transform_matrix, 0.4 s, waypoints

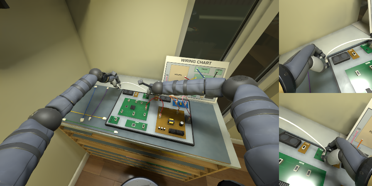R 654 -127 65, 13 26 -96, 93 -36 3, 0, tips 17 36 124, 18 58 126, 7 45 63, -10 43 56, -22 42 51. L 723 78 94, -9 -31 -95, -95 31 -1, 1, tips 16 -35 124, 16 -59 125, 7 -45 62, -10 -43 56, -22 -42 51. Base. Camera 128 -8 626, 70 -8 -71, -11 -99 0
right matrix: 0.332 0.934 0.133 0.654 0.896 -0.356 0.264 -0.127 0.294 0.031 -0.955 0.065; gripper: 0.000; thumb: 0.017 0.036 0.124; index: 0.018 0.058 0.126; middle: 0.007 0.045 0.063; ring: -0.010 0.043 0.056; little: -0.022 0.042 0.051
left matrix: -0.295 -0.951 -0.089 0.723 -0.901 0.308 -0.306 0.078 0.319 -0.010 -0.948 0.094; gripper: 0.001; thumb: 0.016 -0.035 0.124; index: 0.016 -0.059 0.125; middle: 0.007 -0.045 0.062; ring: -0.010 -0.043 0.056; little: -0.022 -0.042 0.051
base: 0.000 0.000 0.000

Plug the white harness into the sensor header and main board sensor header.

right matrix: 0.335 0.934 0.127 0.653 0.896 -0.357 0.263 -0.130 0.290 0.026 -0.957 0.069; gripper: 0.006; thumb: 0.018 0.032 0.124; index: 0.016 0.062 0.126; little: -0.021 0.042 0.051
left matrix: -0.292 -0.951 -0.098 0.718 -0.907 0.308 -0.289 0.068 0.305 0.004 -0.952 0.099; gripper: 0.000; thumb: 0.016 -0.045 0.122; index: 0.018 -0.047 0.121; middle: 0.007 -0.045 0.063; ring: -0.011 -0.042 0.056; little: -0.022 -0.042 0.050
